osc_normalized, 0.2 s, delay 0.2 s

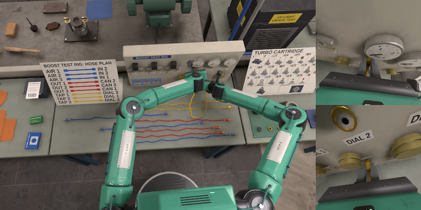R 764 -260 83, 71 13 -70, -1 -98 -20, 13. L 771 -184 208, 73 -21 -65, -3 -96 28, 13. Base. Camera 152 87 1270, 37 -3 -93, -8 -100 0

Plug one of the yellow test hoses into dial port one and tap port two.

[0.002, 0.003, -0.002, -0.006, -0.008, -0.035, 1.00, 0.000, 0.000, 0.000, 0.000, 0.000, 0.000, 1.00, 0.000, 0.000, 0.000]
